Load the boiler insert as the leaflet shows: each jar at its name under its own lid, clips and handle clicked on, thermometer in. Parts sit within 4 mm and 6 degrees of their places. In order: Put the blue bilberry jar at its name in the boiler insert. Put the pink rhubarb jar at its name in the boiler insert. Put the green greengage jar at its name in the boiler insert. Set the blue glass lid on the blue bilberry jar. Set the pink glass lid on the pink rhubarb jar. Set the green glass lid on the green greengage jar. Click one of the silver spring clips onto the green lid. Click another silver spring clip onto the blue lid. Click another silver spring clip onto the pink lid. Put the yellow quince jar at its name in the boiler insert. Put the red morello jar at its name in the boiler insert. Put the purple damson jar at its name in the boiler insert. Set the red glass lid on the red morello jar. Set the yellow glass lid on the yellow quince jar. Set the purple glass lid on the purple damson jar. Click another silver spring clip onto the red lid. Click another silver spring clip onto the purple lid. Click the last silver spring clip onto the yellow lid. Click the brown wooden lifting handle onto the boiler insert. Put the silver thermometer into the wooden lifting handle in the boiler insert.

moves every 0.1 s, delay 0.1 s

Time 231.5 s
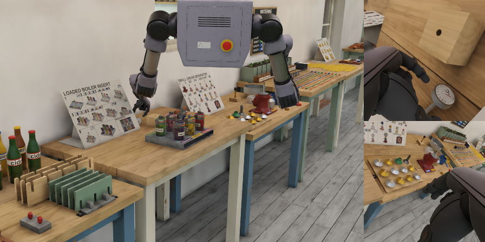C516 R623598810500600506507494600096t515488623i526605624m505606625r484606622l460602603e619606723 L440662846457589515427475436036t515489625i524418626m505457575r489460566l473463560e460602748

hold
L500516500500501501500t500498500i500503500
L499529500t500496500i499505500
L500523500
L500509501500500500500t500497500i499505500
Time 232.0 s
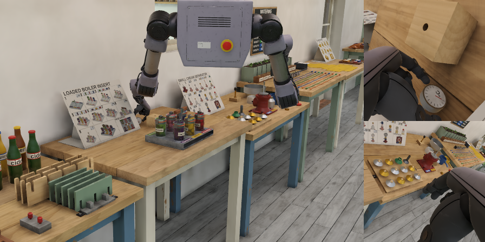C516 R623598810500600506507494600096t515488623i526605624m505606625r484606622l460602603e619606723 L440670846456589515427475436031t515486625i523423626m505457575r489460566l473463560e461601750

Lt500497500i499506500
L500501500t500496500
Lt500496500i499506500
Lt500495500i499506500
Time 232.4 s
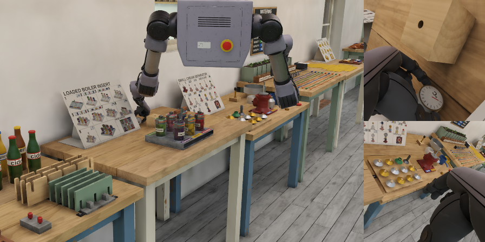C516 R623598810500600506506494600096t515488623i526605624m505606625r484606622l460602603e619606723 L440671846456589515427475437025t515482625i523428626m505457575r489460566l473463560e461601750

Li500504499m500500499
Lt501488498i499511497m500500497r500499498l500500498
Lt502480495i499518494r500500497
Lt502477494i498521493m500500497r500500497l500500497
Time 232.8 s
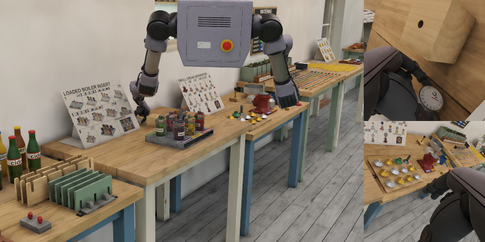C516 R623598810500600506506494600096t515488623i526605624m505606625r484606622l460602603e619606723 L440671846456589515427475437023t514481625i523430626m505456573r489460565l473462559e461601750

L500500500t503477494i498523493m500500497r500500497
Lm500500497r500500497l500500498
Lm500500497r500500497l500500498
L500499500t505478495m500500497r500500497l500500498
